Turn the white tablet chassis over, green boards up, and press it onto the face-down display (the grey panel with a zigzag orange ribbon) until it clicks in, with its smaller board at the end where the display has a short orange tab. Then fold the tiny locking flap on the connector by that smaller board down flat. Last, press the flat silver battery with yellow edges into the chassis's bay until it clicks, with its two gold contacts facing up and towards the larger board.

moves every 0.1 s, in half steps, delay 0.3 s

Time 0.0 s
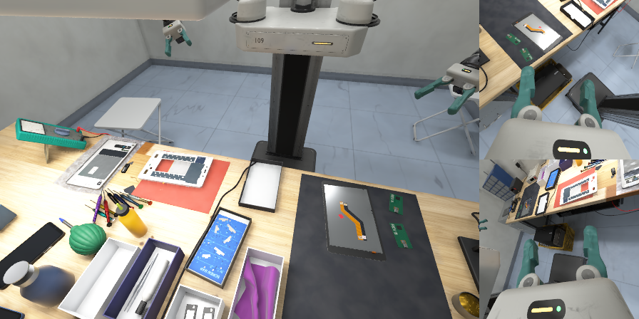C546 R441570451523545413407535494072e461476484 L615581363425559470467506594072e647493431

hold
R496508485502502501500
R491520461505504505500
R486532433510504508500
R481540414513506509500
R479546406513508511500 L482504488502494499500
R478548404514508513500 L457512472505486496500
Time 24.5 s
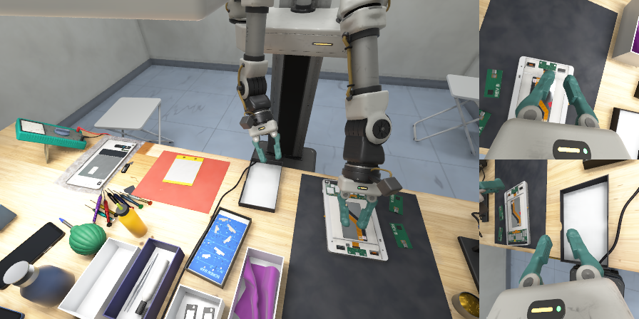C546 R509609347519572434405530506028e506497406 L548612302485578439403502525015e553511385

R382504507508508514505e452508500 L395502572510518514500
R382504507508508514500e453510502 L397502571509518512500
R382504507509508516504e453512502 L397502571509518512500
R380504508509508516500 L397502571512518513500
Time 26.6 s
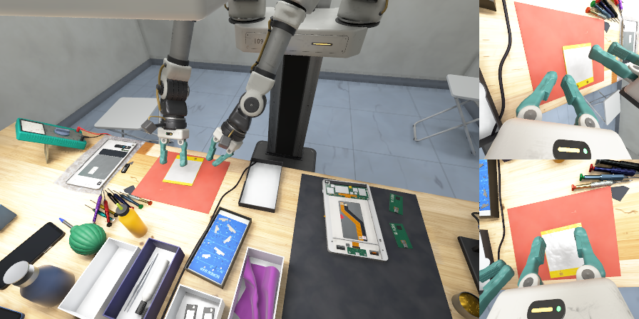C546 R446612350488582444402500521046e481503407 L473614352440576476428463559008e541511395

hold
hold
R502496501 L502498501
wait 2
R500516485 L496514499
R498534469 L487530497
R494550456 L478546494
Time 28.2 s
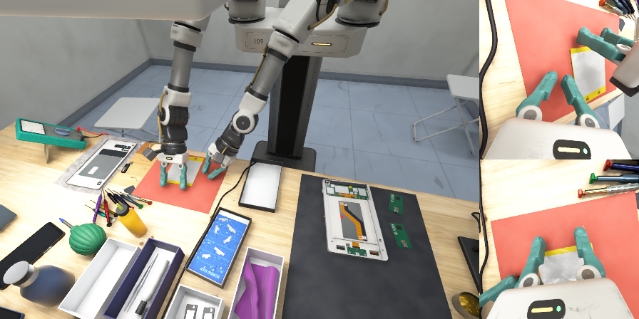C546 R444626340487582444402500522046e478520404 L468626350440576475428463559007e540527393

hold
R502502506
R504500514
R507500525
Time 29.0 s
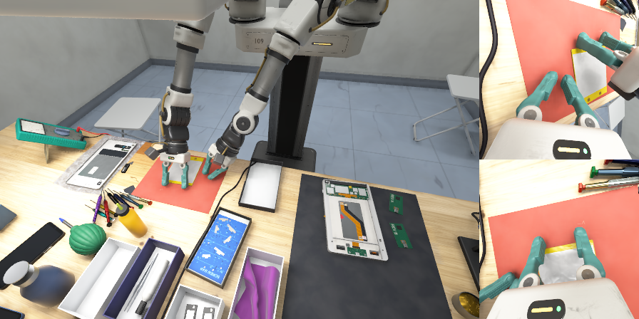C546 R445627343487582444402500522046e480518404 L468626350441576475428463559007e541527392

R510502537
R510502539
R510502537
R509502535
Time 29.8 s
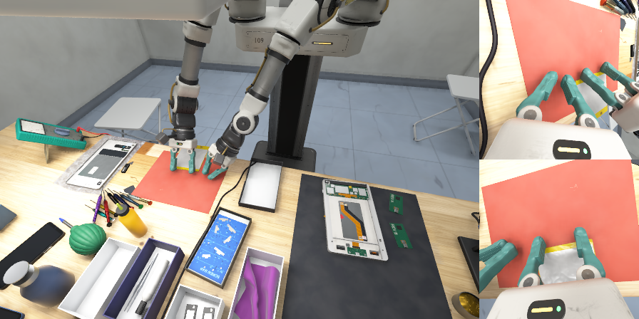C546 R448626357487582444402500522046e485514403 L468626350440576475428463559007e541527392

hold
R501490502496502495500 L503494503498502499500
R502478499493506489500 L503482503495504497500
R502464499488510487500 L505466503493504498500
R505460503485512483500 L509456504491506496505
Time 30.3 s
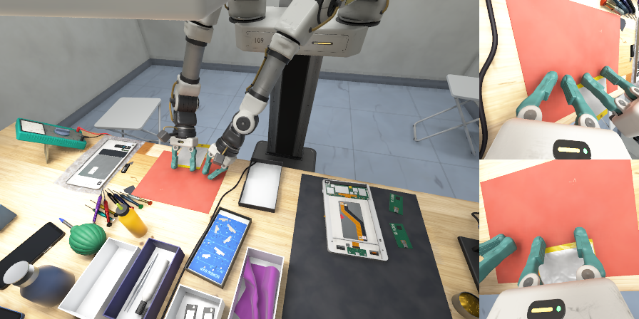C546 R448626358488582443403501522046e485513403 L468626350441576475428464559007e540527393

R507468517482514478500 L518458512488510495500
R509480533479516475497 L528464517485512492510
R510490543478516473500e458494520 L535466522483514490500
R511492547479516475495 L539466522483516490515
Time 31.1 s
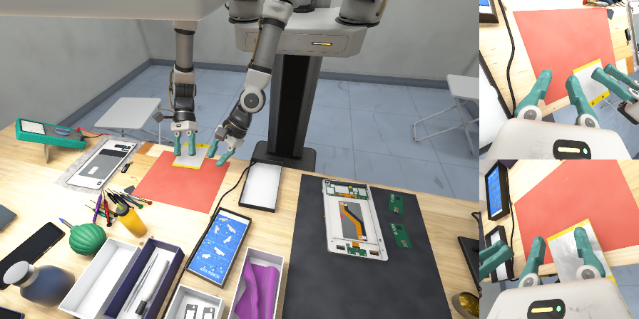C546 R450618367497568426414536537041e473507409 L476612354444577470436482574023e533508406

R511492549478518473500 L536472519485514490500
R511492549478518473500 L529476517487512491500
R509492549478516473500 L520486511491508496500
R509492547476516473497 L508494506496504499500
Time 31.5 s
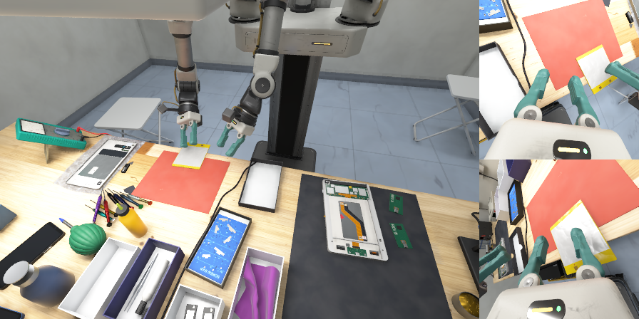C546 R452617376499556417428557539037e466510413 L484607358445577466443496582031e531501415

R509492547476518473500 L502500501
R508494545476516473500
R508500537478514471500
R508510529478510471500e460554538
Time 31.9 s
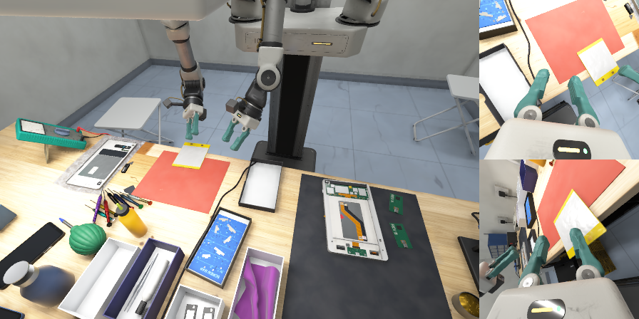C546 R454615387497541409447577536034e458516418 L486605359446576465446500584031e531500418

R505520517476508471500e468562534 Le500500500
R503526510476506471500
R504530505475506469500
R502530506475506469500
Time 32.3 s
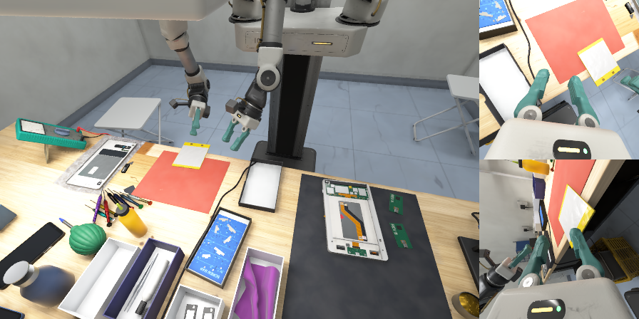C546 R454618392497526404466591526034e451526425 L486605360446576465446500584031e530500418

R502530506476506471500
R502528506478504471500
R502526506479504475500
R502520506482504478500
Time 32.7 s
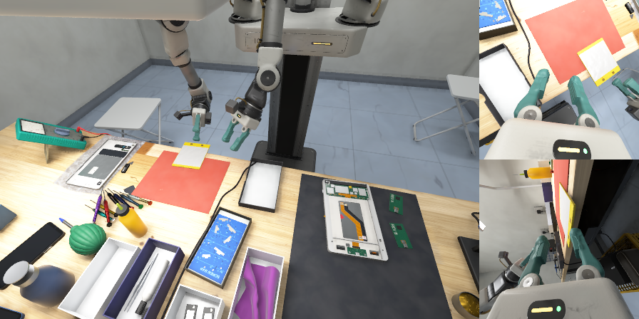C546 R454624393497510401487599510034e448540430 L486605359446576465446500584031e531500418

R503512503
R502504501496502495500
hold
R502498501
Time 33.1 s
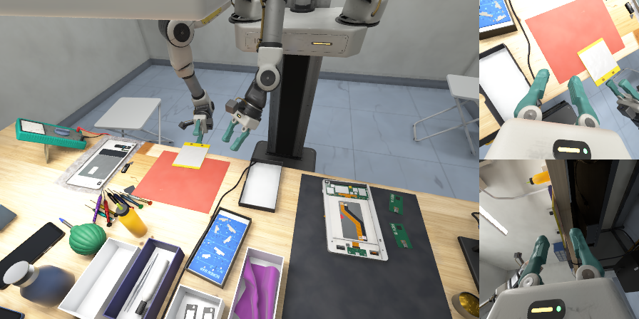C546 R454628393496500400500600500034e449550435 L486605360446576465446500584031e531500418

hold
R501498496 L515498494500496500500
R500496485 L540496479500492500500
R501496475 L566494461500488500500
R502496468 L583494448500484500500
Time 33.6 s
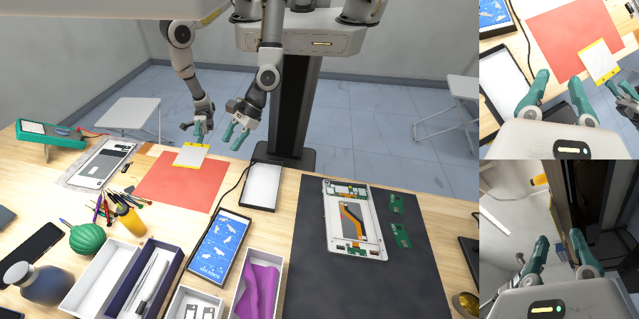C546 R454628393495500400500600500034e449550435 L486605359446576465445500584031e531500418

R502498468 L594494441500480500500
R501498475 L596494441500480500500
R501496481 L598494442500480500500e520500466
R500496485 L596494443500480500500e520502466
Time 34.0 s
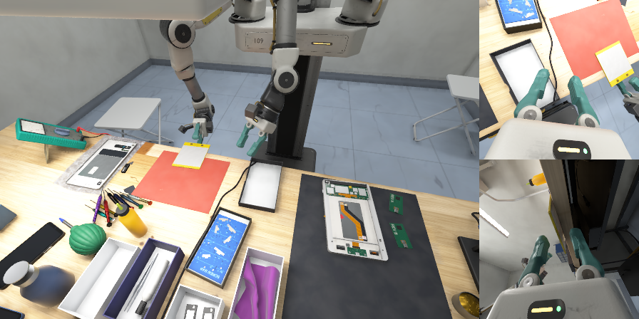C546 R454628386495500400500600500034e450549433 L504604348451577458435500576031e534498412

R502498491501500502467 L596494443500480500500
L596494443500480500500
L600494440500480500500
L598494440500480500500
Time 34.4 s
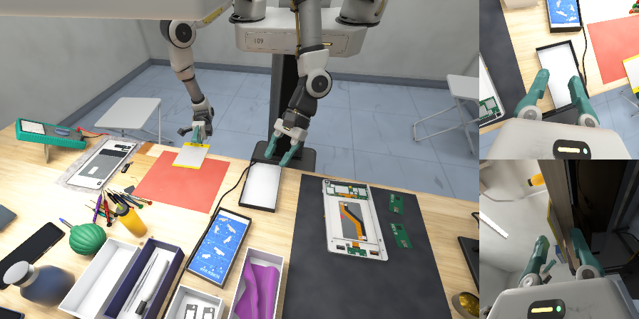C546 R454628384496500400500600500034e450549432 L523603336457577452426500567031e538498405

L577494454500484500500
L543496476
hold
hold
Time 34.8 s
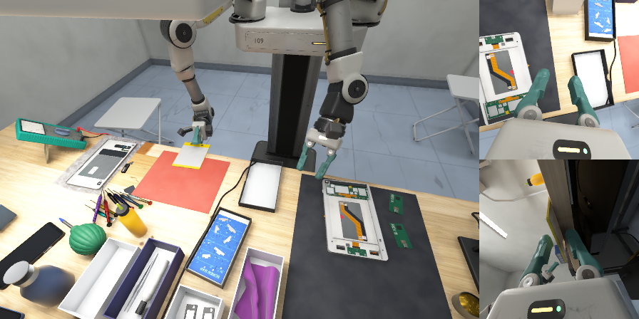C546 R454628384495500400499600500003e450549432 L539603326463577448418500558031e545498397

hold
hold
hold
R502488501 L538496479498492501500e509508487
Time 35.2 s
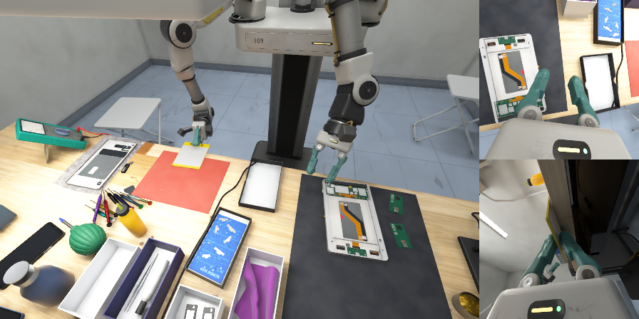C546 R454628384495500400499600500003e450549432 L540602326463577447418500557031e546498396

R505476503 L575494455498484501500e524512473
R515458500 L598494442500480500500e537514461
R528446497 L600498442500482500500e542518457
R548434487500498500500 L596510443500486500500e544530455
R568434477 L590524442500492500500e547544452
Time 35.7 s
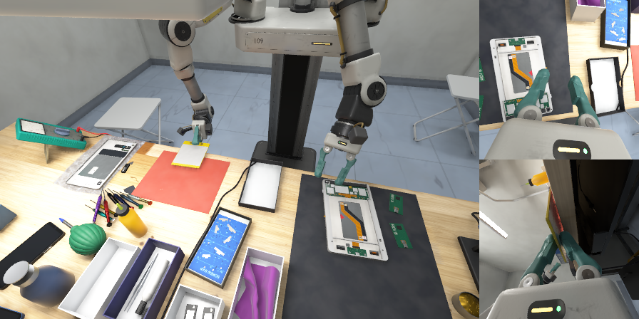C546 R455624384495501400499600501003e449545431 L551602318468576444414500550031e550500392

R585448462504498499500 L584538444500496500500e549558451
R594470450506500498500 L580544445
R600484442508498498500e527494468 L572544451
R600492440508498498500 L556534462
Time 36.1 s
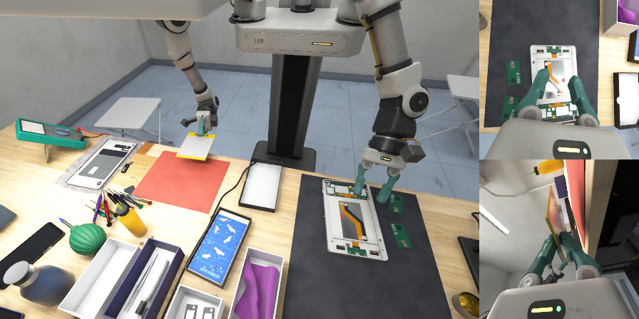C546 R467612380496502400500600502003e450535426 L569606306472577443410500544031e559508382

R598494440510498497500 L534520480
R598494440510498497500
R600492440510498497500e539508467
R600494440510500497500
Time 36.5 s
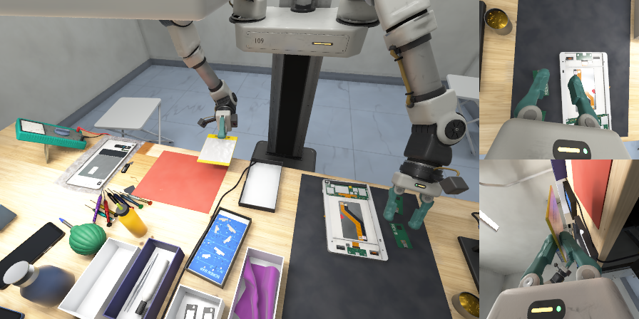C546 R486610367496508400501600508003e456534419 L581614298472577443410500544031e568518376

R599494438510500497500
R599494438510498497500
R599492438510498497500e554512469
R598494440510498497500e555514473
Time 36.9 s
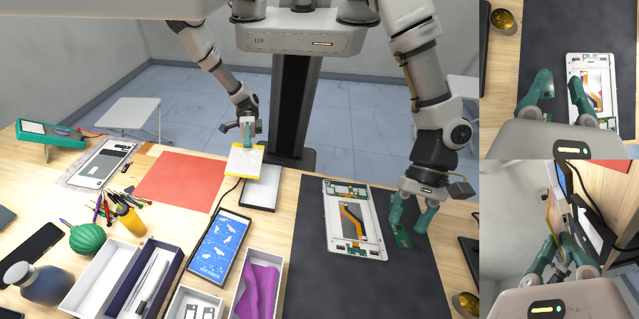C546 R504610356496514401503599514003e465536412 L581614298472577442410500544031e568518376

R596494441510498499500e561514473
R597492438510498499500e567512473
R598492440510500497500e570512477
R598494440510500497500e574516482
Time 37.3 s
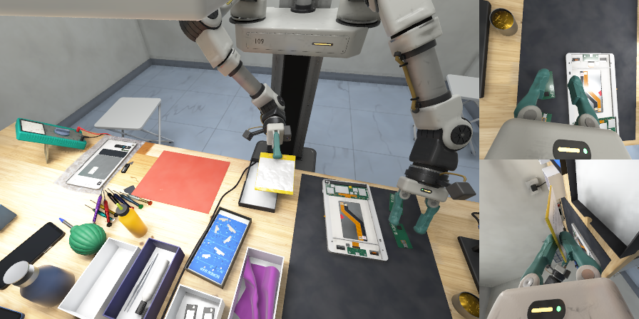C546 R524609344498521402504598521003e477538406 L581614298472577442410500544031e568518376

R591500446510500497500e575520488
R586506450510498497500e576522492
R576518459510498497500e574526499
R567526465510500497500e574532505
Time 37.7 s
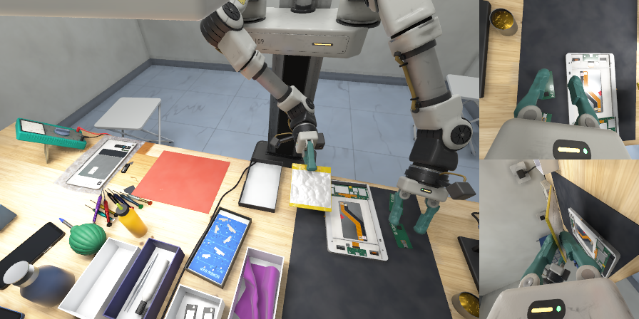C546 R543608331498528404505596528003e491542402 L581614298472577442410500544031e568518376

R557528474508500498500
R545526482506500498500
R526514489504500499500
hold
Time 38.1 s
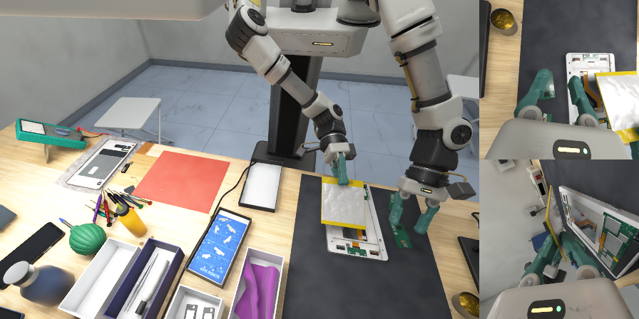C546 R559612323499534406507594534003e506547403 L581614298472577442410500544031e568518376

hold
hold
hold
hold
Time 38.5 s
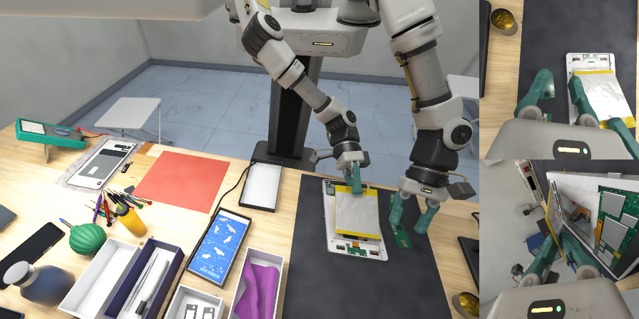C546 R564615320499537407507593537003e511549404 L581614298472577442410500544031e568518376

R495498504 L497496503
hold
R494498502
hold
L499498502
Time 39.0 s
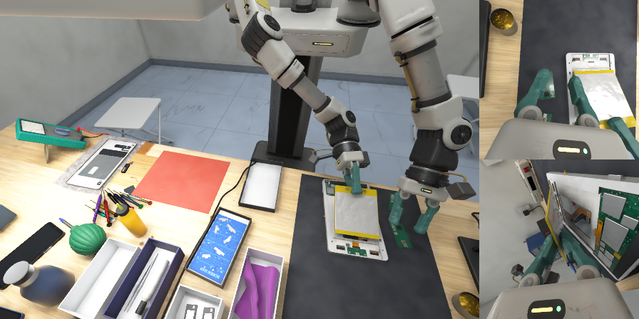C546 R563615321499537407507593536003e510549403 L581614298472577442410500544031e568518377

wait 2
R500500500
R499504498
R499506498498498499500
R500504500
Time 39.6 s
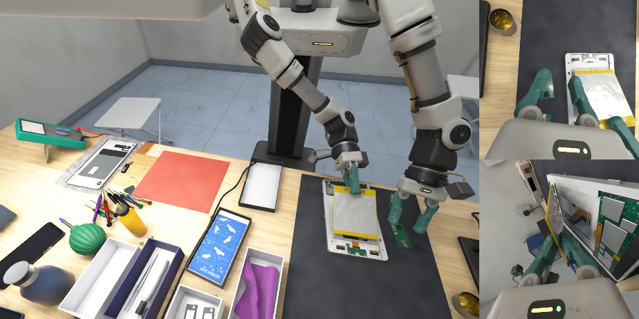C546 R563615320499537407507593536003e511549404 L581614298472577442410500544031e568518376

R500504500
R501504502500500500510
R499502502500500500508
hold
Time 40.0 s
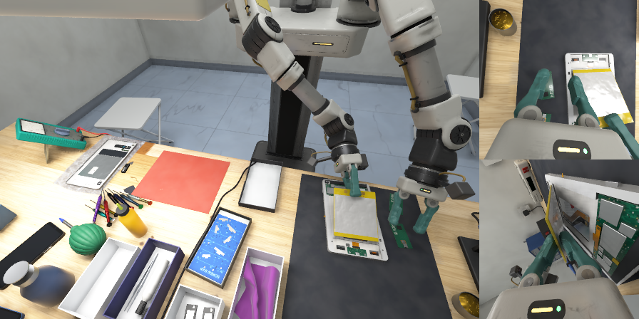C546 R563617319500536407507593536003e512550404 L581614298472577442410500544031e568518376

hold
hold
hold
R499496502500500500523
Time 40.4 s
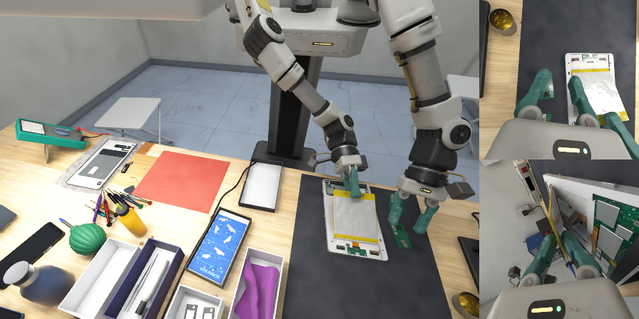C546 R563617319500536407507593536016e512551404 L581614298472577442410500544031e568518376

hold
hold
R499498502
hold
hold
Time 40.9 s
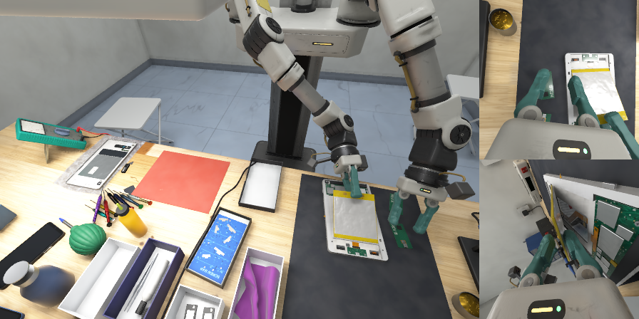C546 R563617319500536407507593536014e512551404 L581614298472577442410500544031e568518376

R499498504502500501500
R500500506513500501500
R500502506523500502500
R500502508528498503500
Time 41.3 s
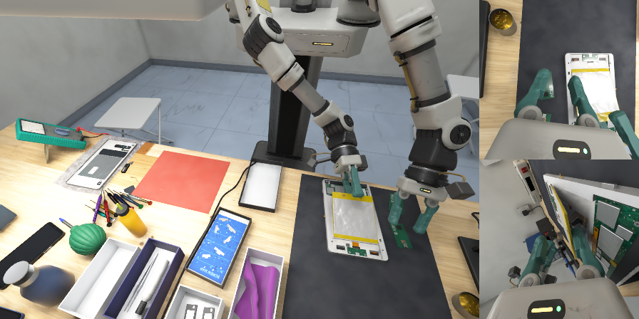C546 R563617320500536407507593536038e512551404 L581614298472577442410500544031e568518376

R502502508530498502500
R502504508530498502500e506472492
R500504508530498504500e514468492
R501504510528498505500e519472493
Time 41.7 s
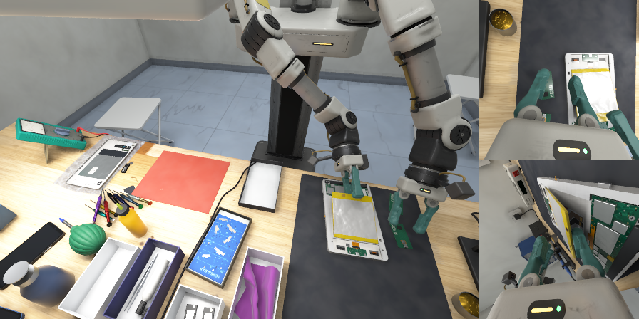C546 R563618320500550413505587550038e510547403 L581614298472577442410500544031e568518376

R501504510528498503500e521474494
R501504510525500501500e525468500
R503514518526498503500e553454504
R501504510519500503500e576442513
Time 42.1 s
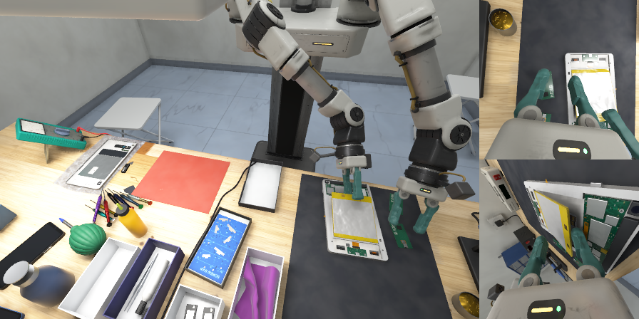C546 R564620322499566425502575566038e513541401 L581614298472577442410500544031e568518377

R501494504e557460511
Re526488505
R496496501
hold
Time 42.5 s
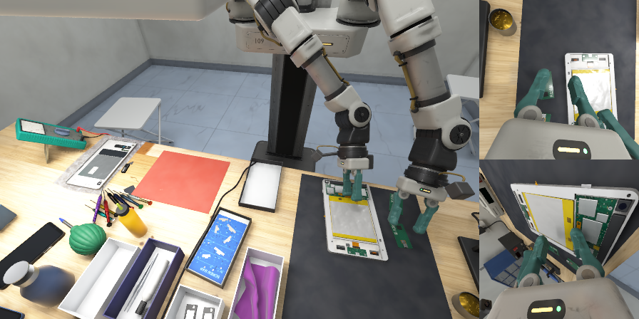C546 R564621323499576435501565576037e525532403 L581614298472577442410500544031e568518376

R497498503500500500505
R497488511 L497498503
R494476522500500500506 L493498506
R472464535 L490500509
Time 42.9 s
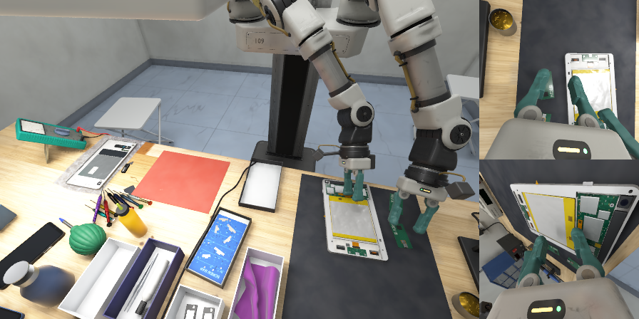C546 R564621323498577436501564577037e525531403 L580614298472577442410500544031e568518377

R443454542 L488500509
R417450545 L486502510
R402450545 L484500511
R398450544500500500500 L484502511500498500500
